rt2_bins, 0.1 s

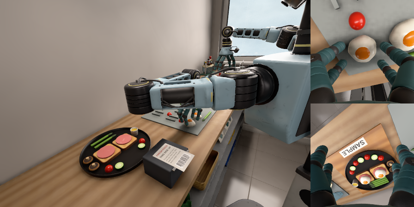R 564 -216 219, 0 0 -100, 0 100 0, 112, tips 19 -66 131, 19 66 131, -19 66 131, -19 -66 131. L 342 207 41, 0 0 -100, 20 -98 0, 57, tips 19 37 131, 19 -36 131, -19 -37 131, -19 37 131. Base. Camera -210 573 418, 87 -30 -39, -35 -93 -8

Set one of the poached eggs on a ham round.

0 128 128 128 128 128 128 0 128 128 128 128 128 128 128 128 128 128 128 128 128 128 124 128 128 128 149 128 124 127 128 133 127 128 134 127 128 123 127 128 128 128
